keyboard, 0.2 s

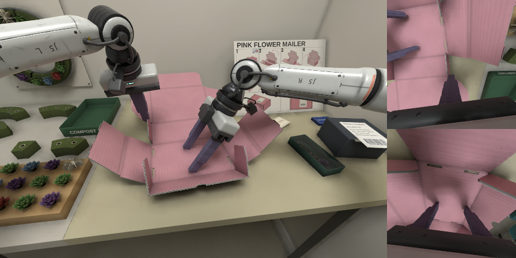R -8 343 327, -48 87 -11, 22 0 -98, 79. L -153 276 436, -1 94 33, -97 7 -22, 0. Base. Head -10 37. Camera 362, 0 60 80, 100 0 0

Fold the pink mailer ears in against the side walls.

L> d8 r8 s27 i3 q1 j1
